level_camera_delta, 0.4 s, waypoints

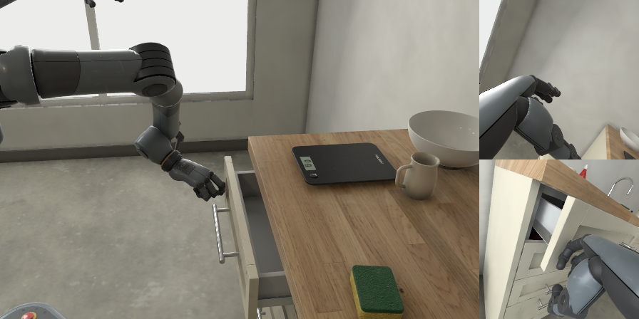R -63 745 1037, 42 91 5, 73 -30 -62, 13, tips 17 25 108, 26 66 109, 6 44 75, -13 40 66. L -370 275 1337, 84 36 -41, -49 17 -85, 96, tips 17 13 122, 29 -106 124, 6 -107 125, -18 -107 121. Camera 1487, 1 52 86, 100 -2 0

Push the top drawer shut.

R580500510501500496501t500499500i500502500m500500500r500500500 L500500500
